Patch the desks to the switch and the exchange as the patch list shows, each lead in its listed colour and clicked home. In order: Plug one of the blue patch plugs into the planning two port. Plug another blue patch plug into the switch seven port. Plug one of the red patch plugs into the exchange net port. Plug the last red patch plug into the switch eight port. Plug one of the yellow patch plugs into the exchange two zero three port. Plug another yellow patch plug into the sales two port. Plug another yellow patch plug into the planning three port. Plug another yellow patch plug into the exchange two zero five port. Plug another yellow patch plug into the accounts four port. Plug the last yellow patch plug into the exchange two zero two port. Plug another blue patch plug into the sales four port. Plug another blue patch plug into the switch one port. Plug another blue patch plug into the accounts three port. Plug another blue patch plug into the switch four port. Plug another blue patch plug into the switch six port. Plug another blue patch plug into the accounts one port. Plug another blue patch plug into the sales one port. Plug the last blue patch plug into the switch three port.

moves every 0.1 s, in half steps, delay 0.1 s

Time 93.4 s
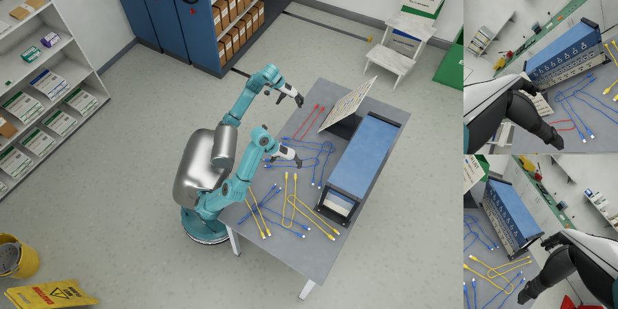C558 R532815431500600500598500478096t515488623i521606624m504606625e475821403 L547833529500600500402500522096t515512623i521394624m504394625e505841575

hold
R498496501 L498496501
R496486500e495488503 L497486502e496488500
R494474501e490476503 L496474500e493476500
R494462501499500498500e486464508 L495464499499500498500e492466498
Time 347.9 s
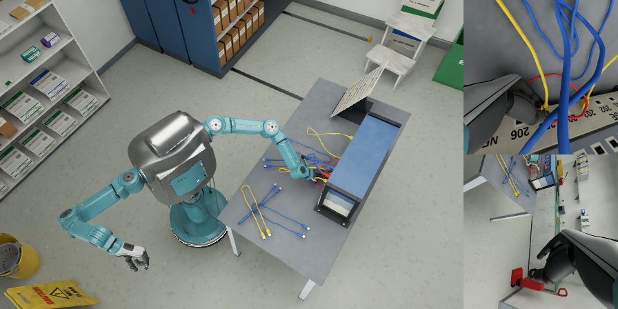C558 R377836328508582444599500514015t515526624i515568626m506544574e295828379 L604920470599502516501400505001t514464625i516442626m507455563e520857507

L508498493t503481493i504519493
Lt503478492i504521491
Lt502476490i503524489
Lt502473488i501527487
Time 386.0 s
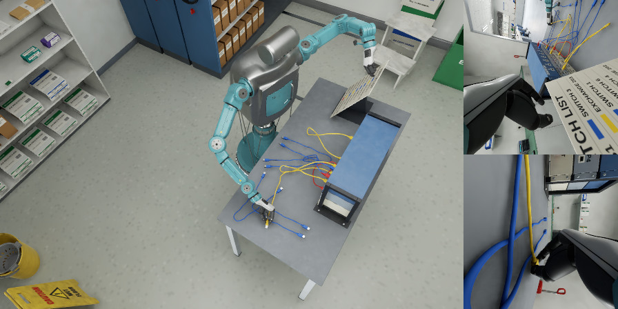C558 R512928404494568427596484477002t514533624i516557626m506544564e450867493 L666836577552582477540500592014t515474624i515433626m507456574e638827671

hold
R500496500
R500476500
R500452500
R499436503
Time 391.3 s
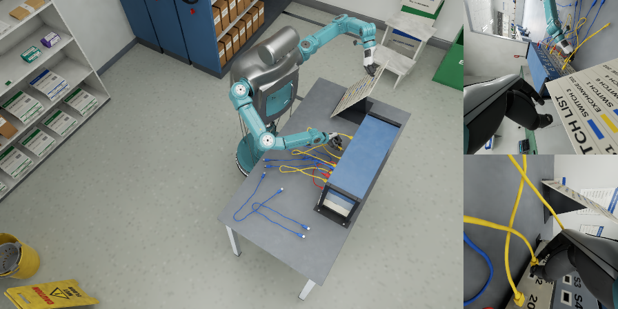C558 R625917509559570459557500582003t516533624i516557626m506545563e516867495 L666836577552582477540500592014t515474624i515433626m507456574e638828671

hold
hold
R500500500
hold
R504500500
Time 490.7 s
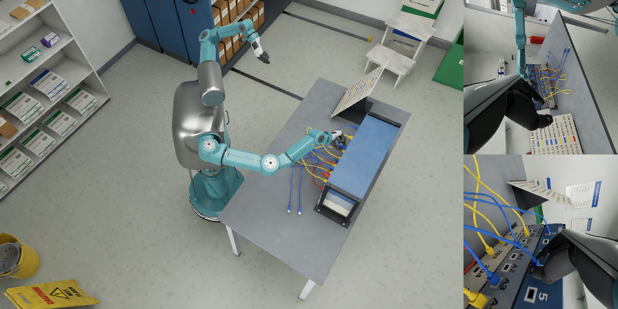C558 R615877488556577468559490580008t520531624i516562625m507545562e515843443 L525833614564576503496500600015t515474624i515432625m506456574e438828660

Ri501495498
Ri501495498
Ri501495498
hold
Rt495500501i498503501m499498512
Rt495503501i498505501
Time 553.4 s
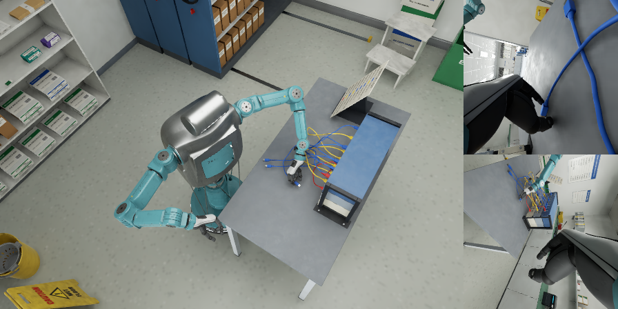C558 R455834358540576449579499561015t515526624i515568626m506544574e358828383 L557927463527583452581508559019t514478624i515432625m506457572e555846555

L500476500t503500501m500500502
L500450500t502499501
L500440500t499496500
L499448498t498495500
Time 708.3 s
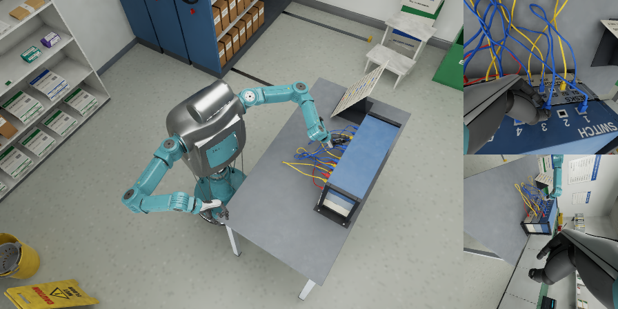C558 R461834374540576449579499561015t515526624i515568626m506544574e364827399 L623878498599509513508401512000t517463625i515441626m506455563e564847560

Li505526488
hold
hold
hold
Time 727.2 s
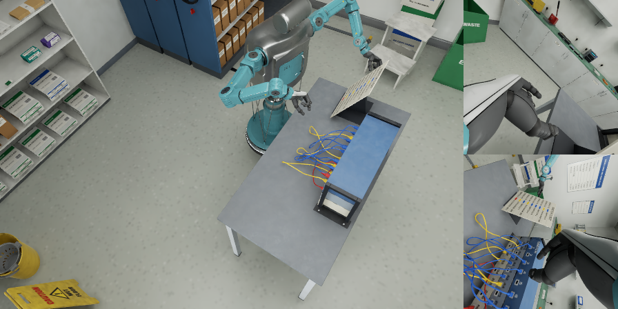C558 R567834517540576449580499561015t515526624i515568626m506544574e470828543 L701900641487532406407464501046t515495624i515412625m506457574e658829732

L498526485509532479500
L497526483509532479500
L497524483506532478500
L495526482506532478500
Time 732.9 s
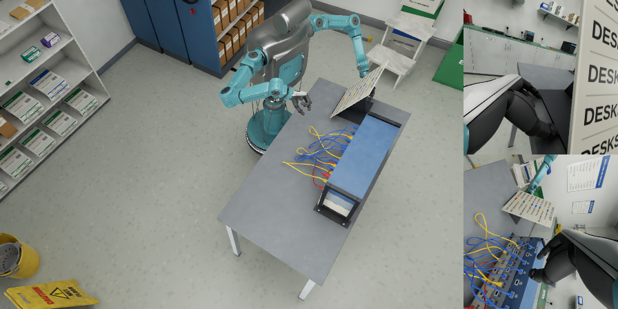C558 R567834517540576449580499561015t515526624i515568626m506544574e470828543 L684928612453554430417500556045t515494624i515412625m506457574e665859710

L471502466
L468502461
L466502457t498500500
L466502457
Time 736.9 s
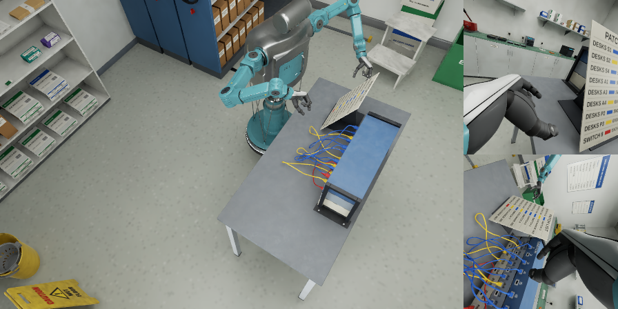C558 R567834517540576449580499561015t515526624i515568626m506544574e470828543 L676901630453554430417500556046t515495624i515412625m506457574e661830728

hold
hold
hold
hold
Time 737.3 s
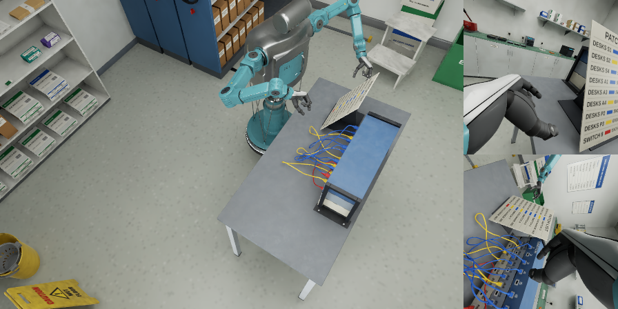C558 R567834517540576449580499561015t515526624i515568626m506544574e470828543 L676901630453554430417500556046t515495624i515412625m506457574e661830728

done
